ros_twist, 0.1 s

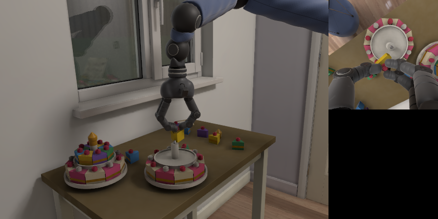R 757 -51 149, 3 1 -100, 91 41 3, 4, tips 0 -15 158, 15 13 160, -15 11 160. Base. Camera 595 790 441, 23 -94 -25, -97 -23 -4

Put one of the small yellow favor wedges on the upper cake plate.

twist: {linear: {x: 0.001, y: 0.001, z: -0.022}, angular: {x: 0.00, y: 0.00, z: 0.00}}
gripper: {position: 0.000}
thumb: {thumb_x: 0.000, thumb_y: 0.000, thumb_z: 0.000}
index: {index_x: 0.000, index_y: 0.000, index_z: 0.000}
middle: {middle_x: 0.000, middle_y: 0.000, middle_z: 0.000}
cmd_vel: {linear: {x: 0.000, y: 0.000}, angular: {z: 0.00}}
